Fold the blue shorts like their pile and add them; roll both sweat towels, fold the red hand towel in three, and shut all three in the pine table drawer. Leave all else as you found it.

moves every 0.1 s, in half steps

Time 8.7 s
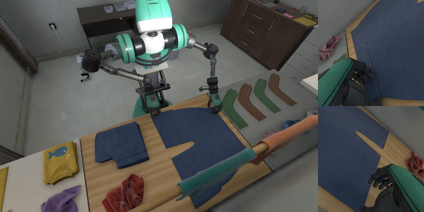C553 R497713400500600501539501408050t515514624i521580625m504579625r488580622l473582609e411627421 L604732417500600499461501592049t515485624i521421625m504421625r488420622l472418609e610677523

hold
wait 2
Lm499499501
R498498497
R496494491498504497500 Li500498500
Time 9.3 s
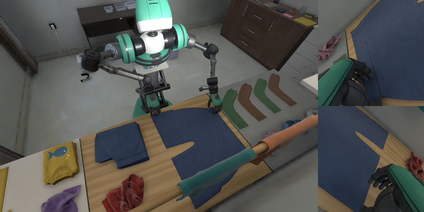C553 R497712400500600501539501408050t515514624i521580625m504579625r488580622l473582609e410626422 L604732417500600499461501592049t515485624i521421625m504421625r488420622l472418609e610677523

R492492486498508494500e490496507
R490490483498510491500e486490511
R486488478498512487500e479490515 Lm500498501
R481484474497514485500e474490519
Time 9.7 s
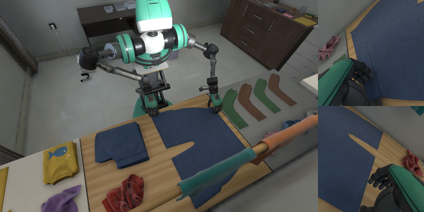C553 R496710397505600500534498406050t515514624i521580625m504579625r488580622l473582609e407625424 L604732417500600499461501592050t515485624i521420625m503421625r488420622l472418609e610677523

R480482473497516482500e471490521 Lm501498501
R479478471496518478500e466494525
R476476471498520474500e460496530 Li500500501
R474472472499522471500e459498532
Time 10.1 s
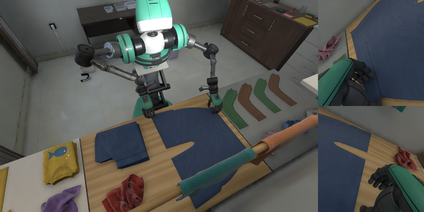C553 R491705391522597495519491402050t515514624i521580625m504579625r488580622l473582609e399624430 L604732417500600499461501592050t515485624i521420625m504421625r488420622l472418609e610677523

R475470473501522467500e454502536
R477470475502520466500e456506538
R477468479503520463500e457508539
R481468484504520462500e458514538 Li500499499m500498500
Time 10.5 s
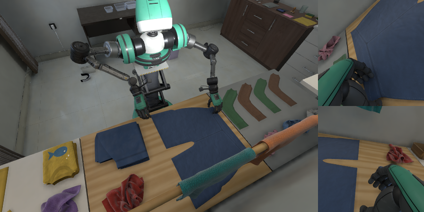C553 R486698385545589491501489401050t515514624i521580625m504579625r488580622l473582609e390625438 L604732417500600499461501592050t515485624i521421626m504421626r488420622l472418609e610677523

R484468489504516462500e458522538
R487470492504514465500e462526536
R488470494503512468500e468524534
R489472496504510472500e471524531
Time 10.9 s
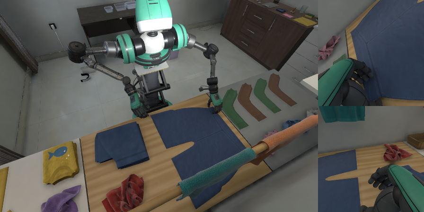C553 R484691383566574487488493401050t515514624i521580625m504579625r488580622l473582609e382630445 L604732417500600499461501592050t515485624i521420625m504421625r488420622l472418609e610677523

R489474496503508478500 Li499500500
R489476496501506482500
R489478496501506484500e484520522 Li500501500m500498501
R490480497502504486500e485524521
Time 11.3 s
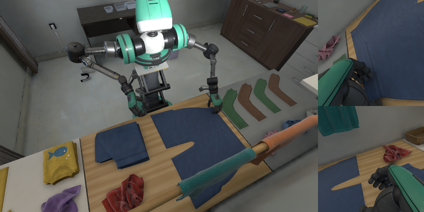C553 R482686382575564484482497402050t515514624i521580625m504579625r488580622l473582609e377634451 L604732417500600499461501592050t515485624i521420625m504421625r488420622l472418609e610677523

R493484498503504488500e486524518
R493486498502502489500e487522517 Li500501501
R494486499502502489500e489520516
R498486501502500489500e492518513
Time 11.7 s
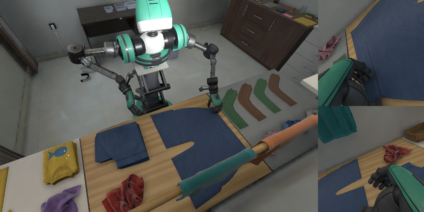C553 R480682382580557484480500402050t515514624i521580625m504579625r488580622l473582609e374639455 L604732417500600499461501592050t515485624i521421626m504421625r488420622l472418609e610677523

R502488503504498489500e494520509
R505488504504498489500e493520508
R507484502503498488500e493520508
R512486506502496486500e498520504
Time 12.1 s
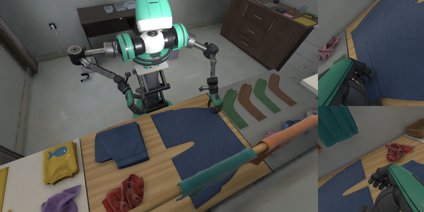C553 R481679383585550486482504402050t515514624i521580625m504579625r488580622l473582609e373643457 L604732417500600499461501592050t515485624i521421626m504420625r488420622l472418609e610677523

R515488507503496488500e500518500 Li500500499
R515488507503496490500e497522500
R520484507500494490500e499520496
R526492511499492496500e504518485
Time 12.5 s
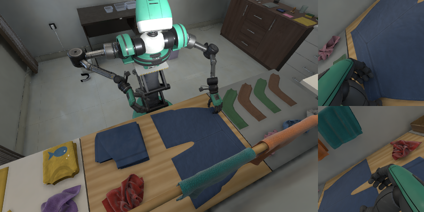C553 R485676385590543490486507401050t515514624i521580625m504579625r488580622l473582609e372647457 L604732417500600499461501592050t515485624i521421625m504421625r488420622l472418609e610677523

R541518512493486515500e516522464
R553550511484482542500e533528436
R556574511478478561500e545532422
R545578514477478567500e550534426 Lm500499501
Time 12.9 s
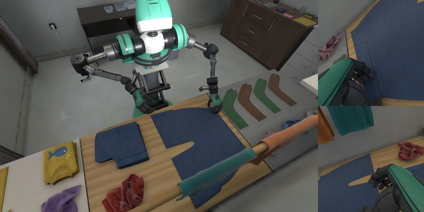C553 R494686388577564496498496400050t515514624i521580625m504579625r488580622l473582609e378653445 L604732417500600500461501592050t515485624i521421625m504420625r488420622l472418609e610677523

R533570515480480564500e551542435
R526562518483480557500e551548448
R520556520488480551500e549552459 Li500501501
R514548522492482546500e548552467
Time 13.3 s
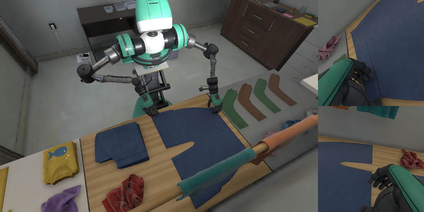C553 R499701391544590496517487402050t515514624i521580625m504579625r488580622l473582609e389662434 L604732417500600499461501592050t515485624i521421625m504421625r488420622l472418609e610677523

R508542521494484542500e542552476
R505536521494486536500e540550483
R503530520498486531500e536548488
R500526520500488527500e532544493
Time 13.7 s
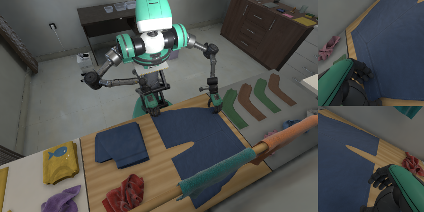C553 R499709396518598496531491405050t515514624i521580625m504579625r488580622l473582609e397673430 L604732417500600499461501592050t515485624i521421626m504421626r488420622l472418609e610677523

R499522518502490523500e528538497
R499516516503492520500e523530498 Li500500499
R498514514503494515500e517524500
R497510510503494510500e514518502
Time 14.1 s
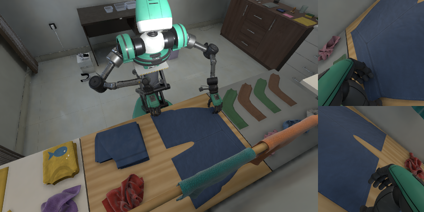C553 R498713400503600499537498407050t515514624i521580625m504579625r488580622l473582609e402679429 L604732417500600499461501592050t515485624i521421625m504421626r488420622l472418609e610677523

R499506506502496506500e508514501
R500502503501498504500
Lm501499500
hold
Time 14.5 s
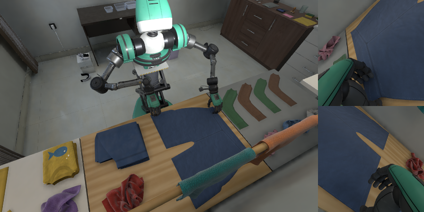C553 R497714401500600500539500408050t515514624i521580625m504579625r488580622l473582609e403681429 L604732417500600499461501592050t515485624i521421625m504421625r488420622l472418609e610677523

hold
R500508500 Li500500501m500499501
R500520500499500498500
R501532502496500498500
R501540502
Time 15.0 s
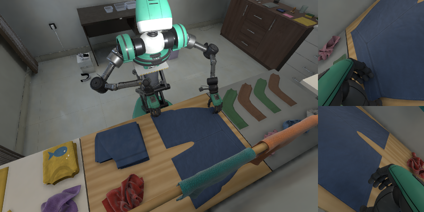C553 R497717401501600499539499408050t515514624i521580625m504579625r488580622l473582609e403682431 L604732417500600499461501592050t515485624i521421626m504420625r488420622l472418609e610677523

R501544502496502498500
R501544502
R501540502496500498500
R500534500
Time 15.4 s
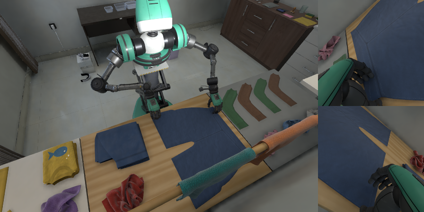C553 R498727401502600496539496408050t515514624i521580625m504579625r488580622l473582609e402685433 L604732417500600499461501592050t515485624i521421626m504421625r488420622l472418609e610677523

R500526500
R500518500499500498500 Li500500499m499499500
R501510502
hold
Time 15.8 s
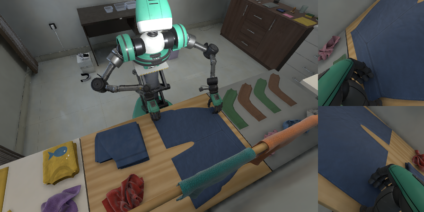C553 R498731401502600495539495408050t515514624i521580625m504579625r488580622l473582609e401687434 L604732417500600499461501592050t515485624i521421625m504421625r488420622l472418609e610677523

hold
Lm500499501
hold
R502500499 L500506503500500500500
R502502499 Li500500501
R500504500 L500506503500500500500
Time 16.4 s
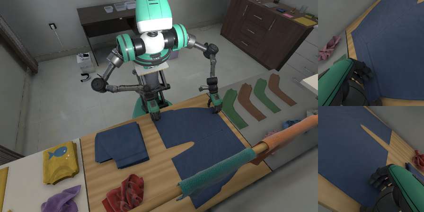C553 R498731401503600495539495408050t515514624i521580625m504579625r488580622l473582609e401687434 L604732417501600499461502592050t515485624i521421625m504420625r488420622l472418609e610677524

R500506500 L501506502497500500500
R500506500 L501508502
R500508500
hold
R500506500 Lm501500501
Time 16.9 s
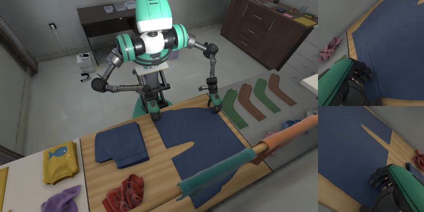C553 R498731401503600495539495408050t515514624i521580625m504579625r488580622l473582609e401687434 L604732417501600496461504592050t515485624i521421626m504420625r488420622l472418609e610677524

Lt500501500
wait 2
Rt500505500i500495500m500495500r500495500l500495500 Lt500495500i500505500m500505500r500505500l500504500
hold
Rm500495500r500495500l500495500 Li500506500m500506500r500505500l500504500
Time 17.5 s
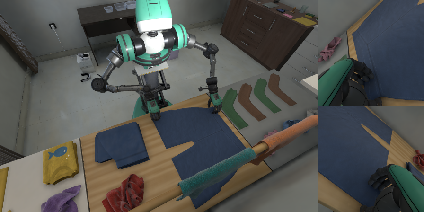C553 R498731401503600496539495408045t515515624i521576625m504575625r488576622l473578609e401687434 L604732417501600496461504592044t515482624i521424626m504424626r488424622l472422609e610677524

Ri500496500m500495500r500495500l500495500 Lt500496500i500507500m500506500r500505500l500504500
R500504497t500505500i500496500m500495500r500495500l500495500 Lt500496500i500507500r500505500l500504500
Ri500496500m500495500r500495500l500495500 Li500508499m500506500r500505500l500504500
Rt500505500i500496500m500495500r500495500l500495500 Lt500496500i500508499m500506500r500505500l500504500
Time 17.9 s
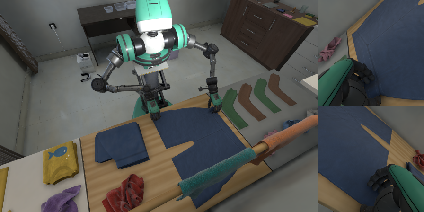C553 R498731401502600496539495408039t515517624i521571625m504570625r488570622l473572609e401687434 L604732416501600496461504592035t516479624i521429626m504429625r488430622l472426609e610677524

Rt500505500i500496500m500495500r500495500l500495500 Lt499496500i500508499r500505500l500505500
Rt500506500i500496500m500495500r500495500l500495500 Lt499496500m500505500r500505500l500505500
Rt500506500i500496500m500495500r500495500l500495500 Lt500496500i500506500m500505500r500505500l500505500
Rt500506500i500496500m500495500r500495500l500495500 Lt500495500i500506500m500505500r500505500l500505500
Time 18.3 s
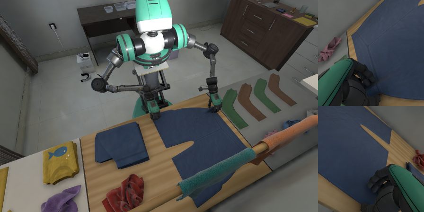C553 R498731401503600496539495408031t515519625i521566625m504564625r488564622l472566609e401687434 L604732416501600496461504592025t515475625i521434626m504435625r488436622l472432609e610677524

Rt500507500i500496500m500495500r500495500l500495500 Lt500495500i500506500m500505500r500505500l500505500
Rt500507500i500496500m500495500r500495500l500495500 Lt500495500i500507499m500505500r500505500l500506500
Rt500508500i500496501m500494500r500495500l500495500 Lt500495500i500508499m500505500r500505500l500506500
Rt500508499i500496500m500494499r500495500l500495500 Lt500495500i500508499m500505500r500505500l500506500
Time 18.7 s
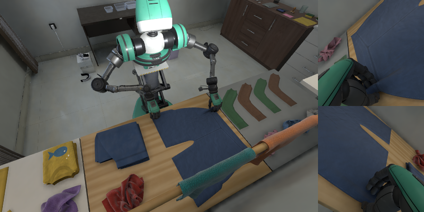C553 R498731401503600496539495408021t515524625i521562626m504559626r488558622l472560609e401687434 L604732416501600496461504592015t516470625i522440626m504440625r488442622l472439609e610677524

Rt500509499i500495500m500494499r500494500l500495500 Lt499494500m500505500r500505500l500506500
Rt500508499i500493499m500494499r500494500l500495500 Lt499494500i499507500m500505500r500505500l500506500
R500506500t500506500m500495500r500494500l500495500 Lt499494499i499507499m500505500r500505500l500506500
Rt500505500i500495500m500495500r500494500l500495500 Lt500493499i500507499m500505500r500506500l501506500
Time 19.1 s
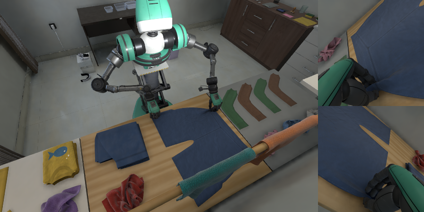C553 R498731401503600495539494408007t515532625i521555625m504554625r488551622l472554609e401687434 L604732416501600496461504592006t515465625i521445626m504445626r488448622l472447610e610677524

Rt500505500i500495500m500499500r500495500l501495500 Lt500492500m500506500r500506500l501505500
Rt500506500 L501508504t500496499i500504499m500501499
Rt500507499i500494499m500500499 Lt501482494i499511496m500506497
Rt500507500i500494499l500499500 Lt503469486i498519492m500510495
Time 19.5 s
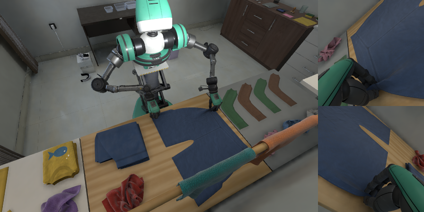C553 R498731401503600495539494408003t515535625i521552626m504555626r487547622l473549609e401687434 L604732417501600496461504592003t515464625i522446626m504446626r488453622l473451610e610677524

Rt500504499i500497499 Lt504460480i497524489m501513494
Rt502517495i499492497m500495498
Rt503530487i498484493m501491496
Rt505538481i498479490m501488495
